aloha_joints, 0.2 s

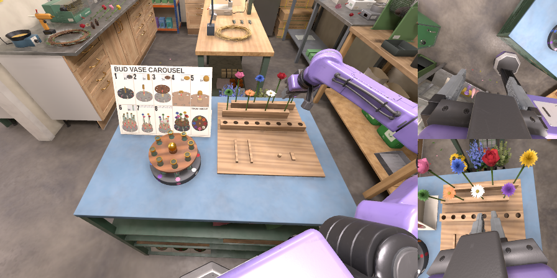R joints 119 88 67 98 -81 -78 51, 550 -542 208, 53 -15 -84, -29 -96 -1, 18. L joints 161 -17 -59 91 63 -115 -18, 374 453 443, 0 0 -100, 0 -100 0, 94. Torso joints 823. Base. Head -23 50. Camera 122 -30 635, 60 -25 -76, -38 -92 0
[2.815, -0.296, -1.030, 1.580, 1.095, -2.001, -0.308, 1.00, 2.080, 1.542, 1.172, 1.706, -1.415, -1.363, 0.890, 0.19, 0.823, 0.000, 0.000, 0.000, -0.393, 0.867]

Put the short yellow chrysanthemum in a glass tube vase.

[2.814, -0.296, -1.030, 1.579, 1.094, -2.001, -0.307, 1.00, 2.057, 1.491, 1.149, 1.445, -1.392, -1.148, 0.585, 0.19, 0.823, 0.000, 0.000, 0.000, -0.392, 0.866]
